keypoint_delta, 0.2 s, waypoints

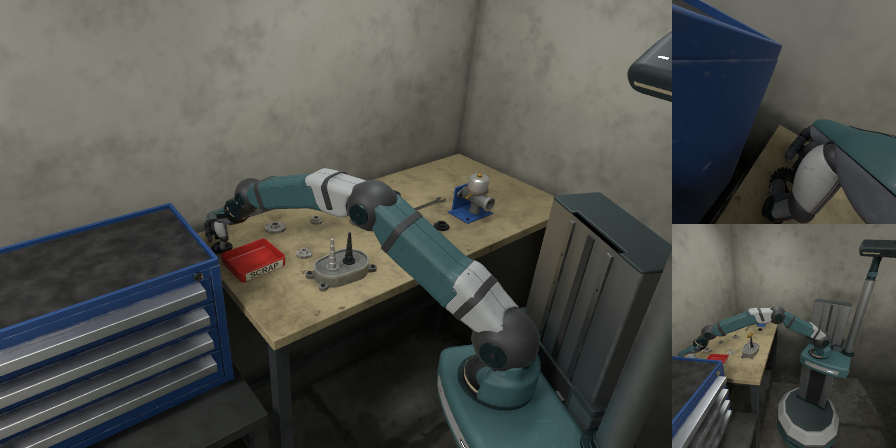R -318 754 1148, -23 97 -12, -55 -3 83, 21, tips 17 22 106, 17 72 107, 6 44 74. Base. Camera 759, 1 51 86, 100 -1 0

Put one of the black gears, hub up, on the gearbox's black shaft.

R501497502t500500500i500500500m500500501 B500500500
